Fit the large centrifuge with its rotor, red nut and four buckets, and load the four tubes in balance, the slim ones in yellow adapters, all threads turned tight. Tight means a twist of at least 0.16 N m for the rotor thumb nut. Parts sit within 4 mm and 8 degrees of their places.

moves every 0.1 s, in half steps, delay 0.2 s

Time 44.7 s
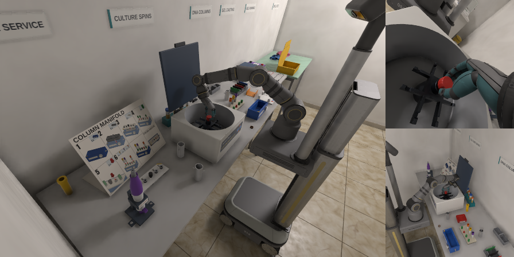C537 R533649475499600498558499419027t513519604i518559606m503559605e588584474

R498498501499628498500t502517496i499488497
R498498501499630498500
R499498502498632499500i499487497
R497498503498630499500
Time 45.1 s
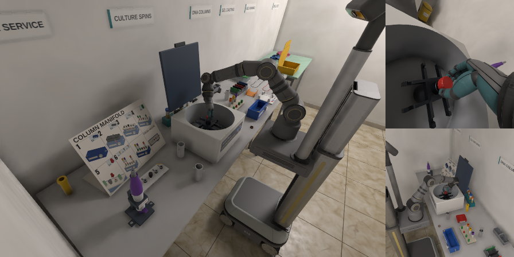C537 R533650474500600499509499400027t513519604i518559606m503558605e597574474

R497498503499630498500
R497498503499630498500
R497498503500620500500
R499498504500606500500
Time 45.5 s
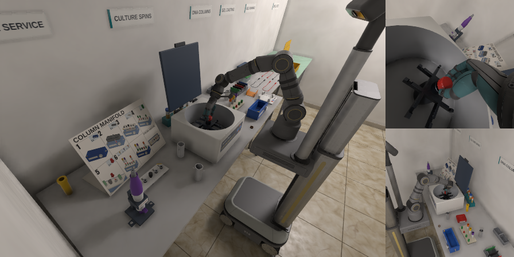C537 R533649474500600498435498424027t513518605i518558606m503557605e611563468

R499500504501592498500e530488460
R499500504501582498500
R497500505500574500500
R497500505498568501500
